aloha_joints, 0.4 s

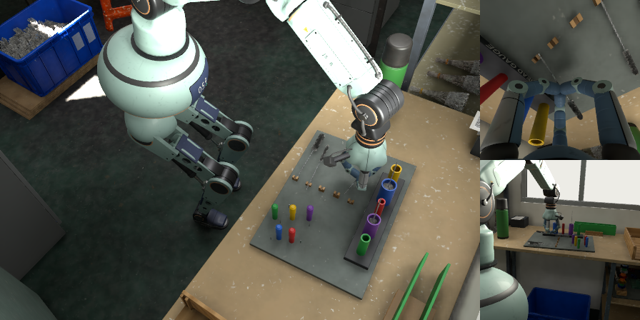R joints 26 50 66 6 54 -125, 548 -281 38, 1 0 -100, -11 99 -1, 0, tips 0 -7 132, 7 4 132, -7 4 132. Torso joints 203. Base. Camera 498 -890 905, -23 55 -80, 96 28 -8
[0.454, 0.864, 1.152, 0.099, 0.950, -2.188, 0.00, 0.000, -0.007, 0.132, 0.007, 0.004, 0.132, -0.007, 0.004, 0.132, 0.203, 0.000, 0.000, 0.000]

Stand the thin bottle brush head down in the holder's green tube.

[0.456, 0.845, 1.145, 0.097, 0.978, -2.187, 0.00, 0.000, -0.005, 0.131, 0.004, 0.002, 0.130, -0.003, 0.001, 0.129, 0.203, 0.000, 0.000, 0.000]
